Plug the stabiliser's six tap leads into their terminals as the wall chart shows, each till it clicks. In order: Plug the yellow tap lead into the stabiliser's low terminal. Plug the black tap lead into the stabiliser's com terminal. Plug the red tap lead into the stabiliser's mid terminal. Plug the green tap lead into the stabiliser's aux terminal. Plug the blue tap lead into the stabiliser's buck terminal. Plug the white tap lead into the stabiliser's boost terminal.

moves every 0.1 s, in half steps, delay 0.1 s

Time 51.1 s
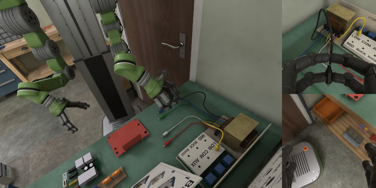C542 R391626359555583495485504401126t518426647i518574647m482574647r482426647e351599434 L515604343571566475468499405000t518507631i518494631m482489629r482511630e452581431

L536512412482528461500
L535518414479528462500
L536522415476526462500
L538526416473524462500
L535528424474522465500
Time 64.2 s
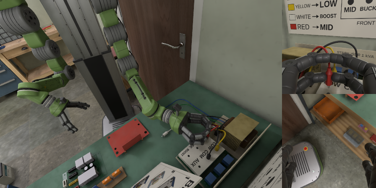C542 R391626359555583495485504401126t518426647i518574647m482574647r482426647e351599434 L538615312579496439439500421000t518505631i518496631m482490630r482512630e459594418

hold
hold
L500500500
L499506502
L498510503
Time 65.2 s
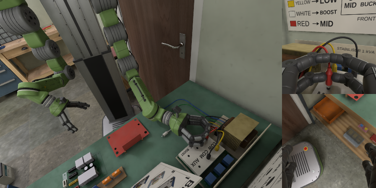C542 R391626359555583495485504401126t518426647i518574647m482574647r482426647e351599434 L538619312579496439439500421000t518505631i518496631m482489630r482512630e460593417

L499514502r500473479
L498514503
L498516503
L498520503
L496522505
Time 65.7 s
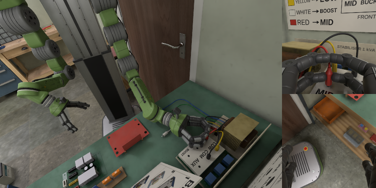C542 R391626359555583495485504401126t518426647i518574647m482574647r482426647e351599434 L538620312579495439439500421000t518505631i518496631m482489630r482511630e460593415

L496522505
L498516503i500528476r500473479
L498518503
L498520503
hold
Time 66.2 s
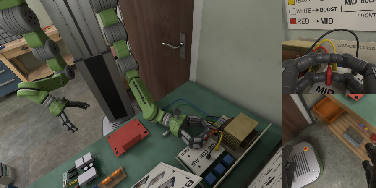C542 R391626359555583495485504401126t518426647i518574647m482574647r482426647e351599434 L537621312579495439439500421000t518505631i518496631m482489630r482511630e461593415

hold
L500500500502500501500
L498498503
L498496503
hold
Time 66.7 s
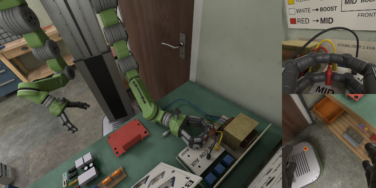C542 R391626359555583495485504401126t518426647i518574647m482574647r482426647e351599434 L537621312579496439439500420000t518505631i518496631m482489630r482511630e460593416

hold
hold
hold
L499498502t500483486i500525479m500525482r500475482
L499500502t500494493i500511490m500513491r500486491
Lt500507498i500493498m500499498r500501498
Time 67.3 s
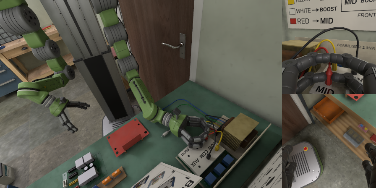C542 R391626359555583495485504401126t518426647i518574647m482574647r482426647e351599434 L537621313579496439439500421000t518505631i518496631m482489630r482511630e460593416

L496500505t500512500i500486500m500493500r500506500
L484494515i500486502m500492501r500507501
L471486528502500501500m500492501r500507501
L466474539507494510500m500494501r500503501
L466464545514488521500m500497500
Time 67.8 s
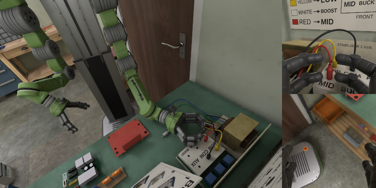C542 R391626358555583495485504401126t518426647i518574647m482574647r482426647e351599434 L533620317580498440440501420019t518517631i518483630m482481630r482519630e458595421

L470462540519482532500m500501500r500499500
L475470534524476538500
L477478530524474541500m500503500
L479484532523472542500
L478486533521468546500m500501500
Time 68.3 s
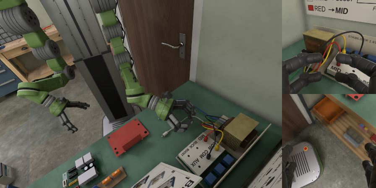C542 R391626359555583495485504401126t518426647i518574647m482574647r482426647e351599434 L526613327584534459456501410020t518518631i518482630m482482630r482518631e453592428

L475488536519466544500
L474490538515464544500
L473494540512462544500
L471500538510462543500
L471504538509460542500
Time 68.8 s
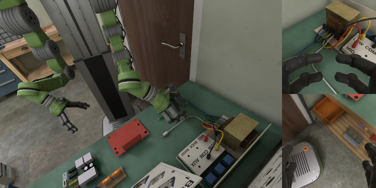C542 R391626359555583495485504401126t518426647i518574647m482574647r482426647e351599434 L519612338571570490484502401020t518518631i518482630m482482630r482518631e455585418

L471508538504458541500
L472510537502458541500
L472514537500458540500
L474518535496456539500
L476522532494456538500
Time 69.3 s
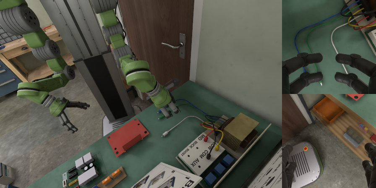C542 R391626359555583495485504401126t518426647i518574647m482574647r482426647e351599434 L510617348540591512519505402020t518518631i518482630m482482630r482518631e459578411

L477524528492456537500
L481528526489456534500
L483530522487456530500
L488530516490468523500
L492528511494480515500
